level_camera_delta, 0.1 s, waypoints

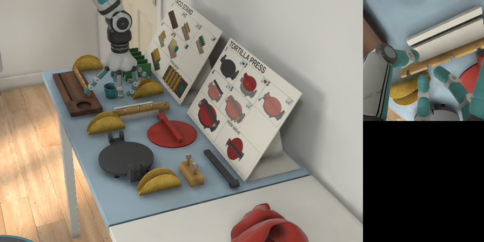R -179 832 1574, 2 100 -2, 56 -2 -83, 31, tips 0 -23 147, 113 -37 129, 14 19 146, -14 19 146, -112 -37 129. Base. Camera 921, 1 51 86, 100 -3 0

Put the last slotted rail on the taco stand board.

R527510474500521500499t500500500i501500500m500500500r500500500l501500500 B500500500
